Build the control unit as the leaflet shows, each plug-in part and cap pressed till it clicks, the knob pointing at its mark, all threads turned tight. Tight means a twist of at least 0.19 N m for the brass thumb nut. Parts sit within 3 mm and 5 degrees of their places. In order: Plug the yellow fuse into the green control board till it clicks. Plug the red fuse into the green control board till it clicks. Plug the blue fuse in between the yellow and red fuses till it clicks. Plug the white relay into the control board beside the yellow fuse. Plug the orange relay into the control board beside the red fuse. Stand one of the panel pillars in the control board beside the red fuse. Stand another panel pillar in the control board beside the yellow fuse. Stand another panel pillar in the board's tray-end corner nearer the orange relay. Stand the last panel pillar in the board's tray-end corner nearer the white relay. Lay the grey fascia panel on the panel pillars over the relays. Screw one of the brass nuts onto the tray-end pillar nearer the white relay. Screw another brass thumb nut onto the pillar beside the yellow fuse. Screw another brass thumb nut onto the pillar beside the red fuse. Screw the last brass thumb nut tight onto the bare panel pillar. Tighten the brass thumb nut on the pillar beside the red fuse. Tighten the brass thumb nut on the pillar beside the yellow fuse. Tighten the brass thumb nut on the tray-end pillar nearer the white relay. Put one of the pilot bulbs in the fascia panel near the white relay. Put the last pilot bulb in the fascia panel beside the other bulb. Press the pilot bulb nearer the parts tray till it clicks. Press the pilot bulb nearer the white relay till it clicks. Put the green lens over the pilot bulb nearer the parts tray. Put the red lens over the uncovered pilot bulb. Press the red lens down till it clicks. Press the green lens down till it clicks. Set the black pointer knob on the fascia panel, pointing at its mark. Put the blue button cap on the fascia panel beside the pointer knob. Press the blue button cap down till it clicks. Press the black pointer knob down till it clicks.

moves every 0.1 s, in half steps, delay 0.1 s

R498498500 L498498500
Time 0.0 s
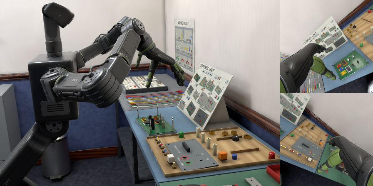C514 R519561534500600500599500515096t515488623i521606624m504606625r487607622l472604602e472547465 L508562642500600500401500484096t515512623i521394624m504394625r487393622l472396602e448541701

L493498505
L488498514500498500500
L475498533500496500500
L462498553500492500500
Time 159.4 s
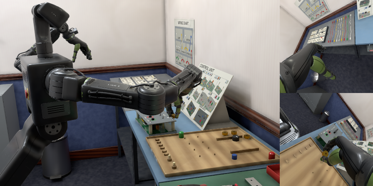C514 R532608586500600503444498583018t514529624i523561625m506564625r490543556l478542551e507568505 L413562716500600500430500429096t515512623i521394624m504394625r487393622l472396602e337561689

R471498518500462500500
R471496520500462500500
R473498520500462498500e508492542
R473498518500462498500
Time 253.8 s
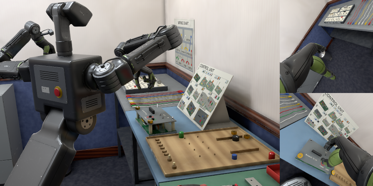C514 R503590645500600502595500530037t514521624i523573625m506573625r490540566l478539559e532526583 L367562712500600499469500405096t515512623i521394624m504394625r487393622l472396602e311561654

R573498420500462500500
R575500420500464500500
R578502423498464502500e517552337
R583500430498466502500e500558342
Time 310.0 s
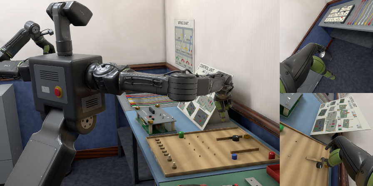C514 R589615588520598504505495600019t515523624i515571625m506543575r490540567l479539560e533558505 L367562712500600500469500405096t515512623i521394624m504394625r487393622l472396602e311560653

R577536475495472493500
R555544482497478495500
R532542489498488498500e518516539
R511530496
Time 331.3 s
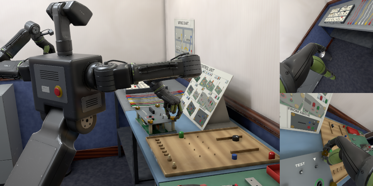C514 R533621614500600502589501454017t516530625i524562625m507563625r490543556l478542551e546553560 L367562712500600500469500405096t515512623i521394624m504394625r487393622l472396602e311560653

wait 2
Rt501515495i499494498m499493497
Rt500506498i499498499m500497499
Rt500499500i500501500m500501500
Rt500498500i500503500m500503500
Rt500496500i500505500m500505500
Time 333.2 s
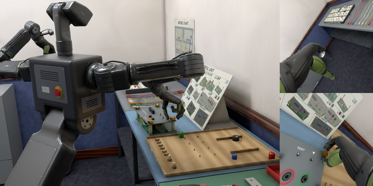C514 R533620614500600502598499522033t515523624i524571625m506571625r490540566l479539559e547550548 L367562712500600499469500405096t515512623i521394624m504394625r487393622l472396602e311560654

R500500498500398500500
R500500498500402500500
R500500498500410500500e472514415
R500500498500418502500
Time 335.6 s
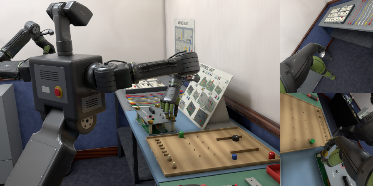C514 R534621614500600502454502411033t515523624i524571625m506571625r490540566l479539559e545551566 L367562712500600500469500405096t515512623i521394624m504394625r487393622l472396602e311560654

R500498498500480498500
hold
R500500498500500500500m500499500
Rt500510500i500489500m500490500
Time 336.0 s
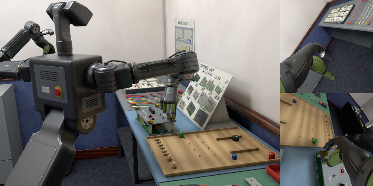C514 R533621614501600502468503405033t515523624i524571625m506571625r490540566l479539559e545551568 L367562712500600500469500405096t515512623i521394624m504394625r487393622l472396602e311560654

Rt500504500i500499500m500498500
Rt500504500i500497500m500496500
Rt500499500i500495500m500495500
Rt500499500i500496500m500495500
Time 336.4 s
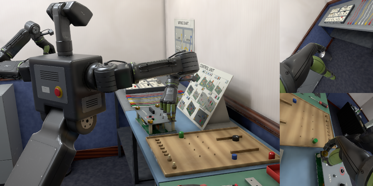C514 R533621614501600502468502405024t515527624i524567625m506566625r490540566l479539559e545551568 L367562712500600500469500405096t515512623i521394624m504394625r487393622l472396602e311560654

Ri500495500m500496500
R502498498t500505499i499499500m500498499
Rt501511498i499497499m500496498r500500497l500500498
Rl501500497
Rt501510497i499496498m499495497r500500497
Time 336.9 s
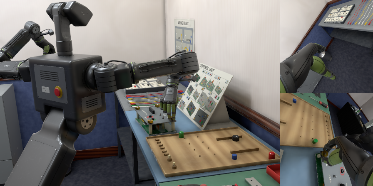C514 R534621614501600502468502405020t515528624i524562625m507563625r490540565l478539559e545551568 L367562712500600500469500405096t515512623i521394624m504394625r487393622l472396602e311560654

R500498498500516500500t500510497i499495498m499494497r500500497l501501498e501496496
R501498496500542500500t500511497i499494498m499492497r500500497l501500498
R501498496502570500500l500500498
R499498496502594500500r500500497l500500498e509506453
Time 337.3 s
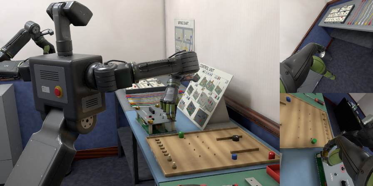C514 R534621614501600502455502411018t515529624i523562625m506563625r490540561l479540556e545551567 L367562712500600500469500405096t515512623i521394624m504394625r487393622l472396602e311560653

R498498498502604502500
R498498498500606502500i500496499m500493498r500501497l500501498e507504426
R498500498500608502500
R498500498500608500500
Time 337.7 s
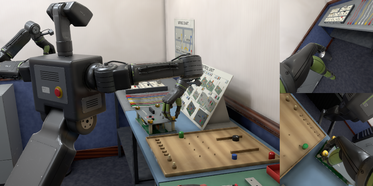C514 R534621614501600502410502455018t514529624i523561625m506562625r490540559l479540554e547553555 L367562712500600500469500405096t515512623i521394624m504394625r487393622l472396602e311561654

R498500498502608500500t502513497i499495499m500492497r499501499l500501498e493500400
R498500498502606500500i499496499m500493497r499501499
R498500498500606502500t502514497i499495499m500492497
R498502498500606502500t502516495i499494498m499491496r500501499
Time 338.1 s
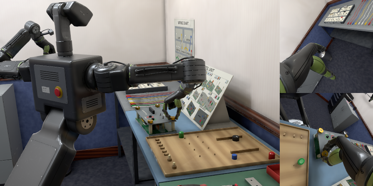C514 R533620614501600502410500543018t514529624i524561625m506562625r490542557l478542551e546553535 L367562712500600500469500405096t515512623i521394624m504394625r487393622l472396602e311561654

R498502498500596500500t503517495
R498502498500582500500r500501499
R498502498500572500500m500490496e483498463
R498502498500568500500
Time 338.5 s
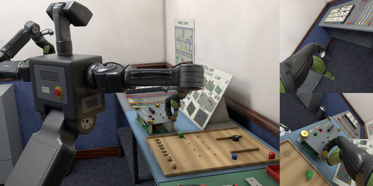C514 R533620614501600502460498591017t514530624i524561625m506563625r490543556l478542551e541555519 L367562712500600500469500405096t515512623i521394624m504394625r487393622l472396602e311561654

R500502498498568500500e493510479
R500502498498568500500
R500502498498568498500
R500500498498572498500e508508515 Le500500498
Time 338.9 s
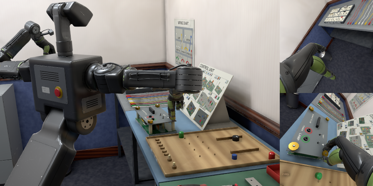C514 R533620614500600502509498600017t514530624i524561625m506563625r490543556l478542551e539556515 L367562712500600500469500405096t515512623i521394624m504394625r487393622l472396602e311561654

R500500498498578498500
R502500498500584498500
R502500498500596498500
R502498498498606500500
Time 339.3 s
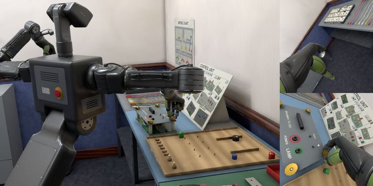C514 R533620614500600502561498579017t515531624i524562625m506563626r490543556l478542551e542557521 L367562712500600500469500405096t515512623i521394624m504394625r487393622l472396602e311561654

R502498500498608500500
R502498500498608498500
R502496498498608498500e507504616
R502496498498600500500e497488601
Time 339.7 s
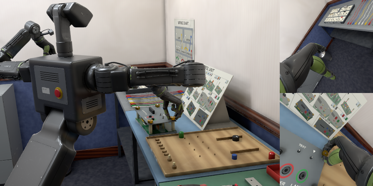C514 R533621614499600503599500513017t515530624i524562625m506563626r490543556l478542551e547558544 L367562712500600500469500405096t515512623i521394624m504394625r487393622l472396602e311561654

R502496498498584500500t501512496m500491496e492468582
R500494498498558498500t501514496m499490496e492464555
R500494498498528498500t501515496i498492498
R500496498500508500500
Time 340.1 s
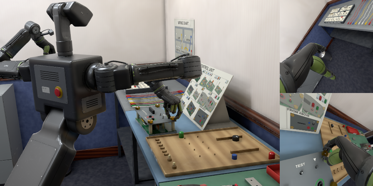C514 R533621614500600502589501453018t516530624i524562625m506563625r490543556l478542551e546553561 L367562712500600499469499405096t515512623i521394624m504394625r487393622l472396602e311560653

Ri499493498
hold
Rt501509498i499496499m500494498
Rt500501500i499500500m500499500
Rt500498500i499502500m500502500
Rt500496500i500504500m500504500
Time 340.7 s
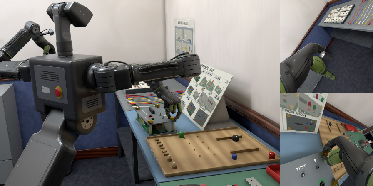C514 R533621614500600502587501450019t515529625i523562626m506563626r490543556l478542551e546553562 L367562712500600500469500405096t515512623i521394624m504394625r487393622l472396602e311560653

Rt500493499i500508499m500508499r500499502l500499501
Rt500494500i500508500r500499504l500499504
Rt500497500i500505500l501498506
Rm501501500r500499506
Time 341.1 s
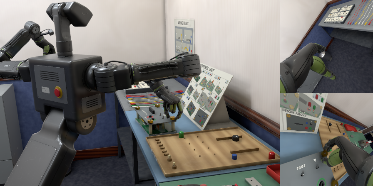C514 R533620614501600502587501450032t515523624i523569625m506570625r490542558l478541552e546552562 L367562712500600500469500405096t515512623i521394624m504394625r487393622l472396602e311560653

R502500498500492500500t500501500l500500502
R502500498500478500500r500500503l500500502
R500500498500462500500r500500502l500499502
R500500498500450500500r500500502l501499503
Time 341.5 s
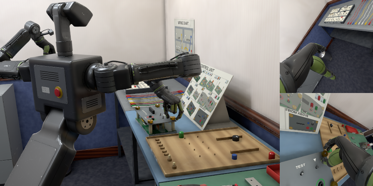C514 R533620614500600502590501457034t515523624i523571625m506571625r490541563l478540557e546552561 L367562712500600500469500405096t515512623i521394624m504394625r487393622l472396602e311560653

R501500496500434500500e504488448
R501500496500414500500r500500502 Le500504500
R500500498500400500500r500499501
R500500498500396500500
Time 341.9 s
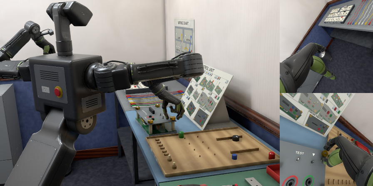C514 R533621614500600502600500505033t515523624i523571625m507571625r490541565l479539559e547551550 L367562712500600500469500405096t515512623i521394624m504394625r487393622l472396602e311560653

R500500498502396500500
R500500498502400500500e473510387
R500500498500406500500
R500500498500416500500
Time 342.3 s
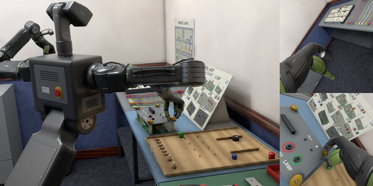C514 R533621614500600502569499573033t515523624i523571625m507571625r490540566l479539560e543553525 L367562712500600500469500405096t515512623i521394624m504394625r487393622l472396602e311560653

R500502498500426500500
R502500500502430500500
R502500500502432502500
R502498498500434500500
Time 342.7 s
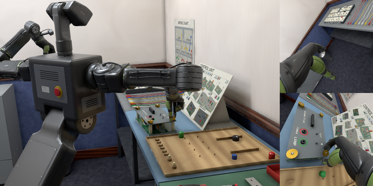C514 R533621614501600502517498598033t515523624i523571625m507571625r490540566l479539560e539555516 L367562712500600500469500405096t515512623i521394624m504394625r487393622l472396602e311560653

R502498500500432500500
R500500500500428500500e511500522
R500500500500424500500
R500498500500420500500
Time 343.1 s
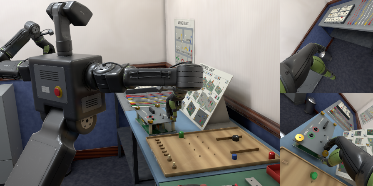C514 R533621614501600502469499595033t515523624i523571625m507571625r490540566l479539560e540554518 L367562712500600500469500405096t515512623i521394624m504394625r487393622l472396602e311560653

R500498500502408500500
R500498498502398500500
R500498500500394500500
R500498500500394498500e516492597
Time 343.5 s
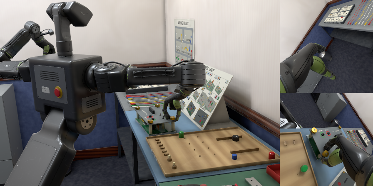C514 R533621613501600502417499555033t515523624i523571625m507571625r490540566l479539560e545555531 L367562712500600500469500405096t515512623i521394624m504394625r487393622l472396602e311560654

R502498500500394498500
R502498500500396498500
R502500498498396498500e499496589
R502500498498394498500 Le500504500
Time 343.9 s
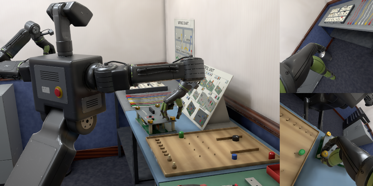C514 R533621614501600503402501480033t515523624i523571625m507571625r490540566l479539560e547554550 L367562712500600500469500405096t515512623i521394624m504394625r487393622l472396602e311560654

R502498500500394498500e490486567
R502498498500400498500
R502496498498416498500
R500498498498440498500
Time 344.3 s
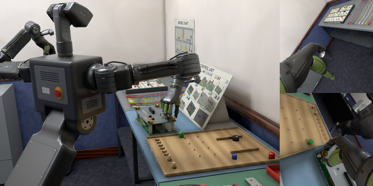C514 R534621614501600503444503417033t515523624i523571625m507571625r490540566l479539560e545552565 L367562712500600499469499405096t515512623i521394624m504394625r487393622l472396602e311561654

R500500498500468500500e496490514
hold
hold
Rt500508500i501492500m500492500
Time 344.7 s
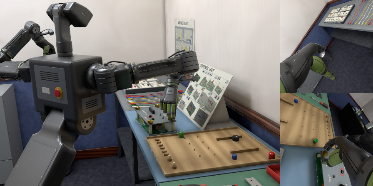C514 R534621614500600503470503405033t515523624i523571625m507571625r490540566l479539560e545550568 L367562712500600500469500405096t515512623i521394624m504394625r487393622l472396602e311561654

Rt500503500i500499500m500499500
Rt500501500i500499500m500499500
Rt499500500i500495500m500495500
Rt499500500i500495500m500495500
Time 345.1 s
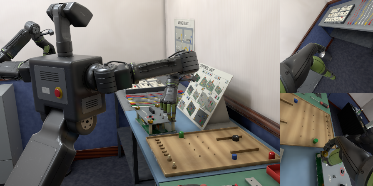C514 R534621614501600503469503405027t515526624i524568625m507568625r490540566l479539560e545550568 L367562712500600500469500405096t515512623i521394624m504394625r487393622l472396602e311561654

Ri500495500m500495500
Rt501504499m500498499
Rt501511498i499496499m500496498r500501498l500500498
Rt502514496i499494498m499494497r500500497
Rt501512497m499495498l501500497
R500498498500508500500t501512497i499494498m499494498r500500497l501501497
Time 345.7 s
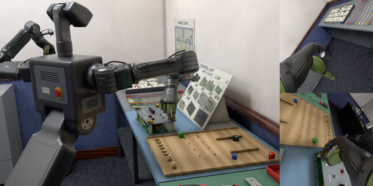C514 R534621614501600503469503405019t515529624i523563625m506563625r490540564l479539558e545551568 L367562712500600500469500405096t515512623i521394624m504394625r487393622l472396602e311561654

R501498496500532500500m500494498r500500497
R501498496500560500500t502512497i499493498r500500497l500500498
R501498496500584500500t502513497r500500497l500500498
R501500496502600502500l500500498e510506447
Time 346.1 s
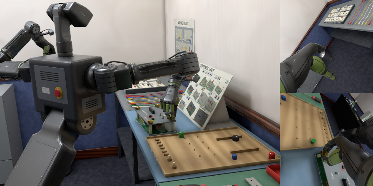C514 R534621614501600502448503415018t514529624i523562625m506562625r490540561l479540555e545552566 L367562712500600500469500405096t515512623i521394624m504394625r487393622l472396602e311561654

R499500496502608502500t502515496i499493498m500493498r500501497l500501498
R499500496502608500500t502517495i499492497m500493497l500501498
R499500496502608500500e502506407
R499500496502608502500i499492498r499501499l500501499
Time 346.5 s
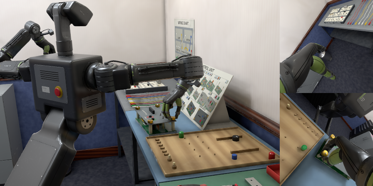C514 R534621614501600502403502475018t514529624i524562625m506562625r490541558l479540552e547554552 L367562712500600500469500405096t515512623i521394624m504394625r487393622l472396602e311561654

R498500498502608502500t504516495l500501499
R496500497500608502500e482500402
R496500497500606500500r500501499
R496500497502602500500
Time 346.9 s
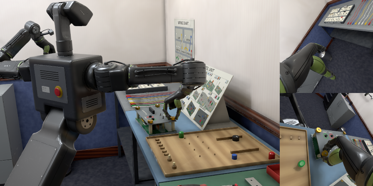C514 R534621614501600502415500552018t513529624i524561625m507562625r490542557l478542551e545554532 L367562712500600500469500405096t515512623i521394624m504394625r487393622l472396602e311561654

R496502497502588500500
R496502497500576500500
R498502498500570500500
R498502498500568500500
